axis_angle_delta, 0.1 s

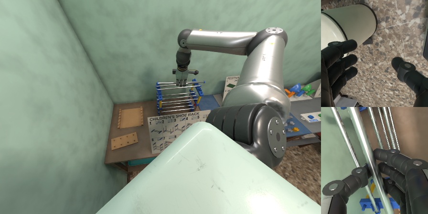R 465 -557 1126, 11 -25 -96, -65 72 -26, 2, tips 0 -8 144, 23 7 145, 0 12 147, -23 3 145. L -193 315 524, -32 25 -91, 50 -77 -39, 50, tips 0 34 145, 23 -33 147, 0 -33 147, -23 -33 147. Base. Head -41 52. Camera 109 -52 1615, 47 -41 -78, -66 -75 0

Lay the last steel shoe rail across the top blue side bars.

right position: -0.1 0.1 -0.9; rotation: -0.83 -0.15 -0.54 1.4; gripper: 0.1; thumb: 0.0 0.1 0.0; index: 0.0 0.0 0.0; middle: 0.0 0.0 0.0; ring: 0.0 0.0 0.0
left position: 0.0 0.0 0.0; rotation: -0.74 -0.67 0.01 0.1; gripper: 5.0; thumb: 0.0 0.0 0.0; index: 0.0 0.0 0.0; middle: 0.0 0.0 0.0; ring: 0.0 0.0 0.0
base: 0.0 0.0 0.0
head: 0.1 0.0
